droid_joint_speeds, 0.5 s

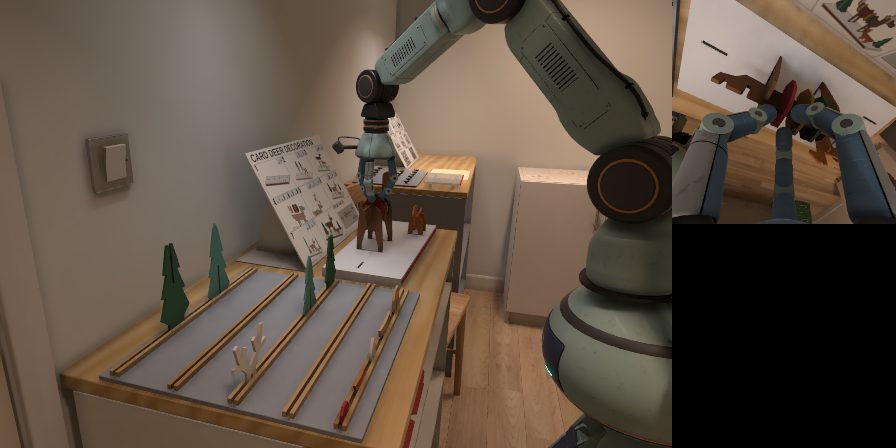R joints 31 28 89 5 57 60, 456 -280 159, 0 0 -100, -7 -100 0, 18, tips 0 -17 147, 14 8 146, -14 8 146. Torso joints 285. Base. Camera 205 824 422, 29 -91 -29, -95 -30 0

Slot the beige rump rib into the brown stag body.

[-0.09, -0.19, 0.19, 0.00, 0.01, -0.19, 0.85, 0.000, 0.000, 0.000, 0.000, 0.000, 0.000, 0.000, 0.000, 0.000, 0.000, 0.000, 0.000, 0.000]
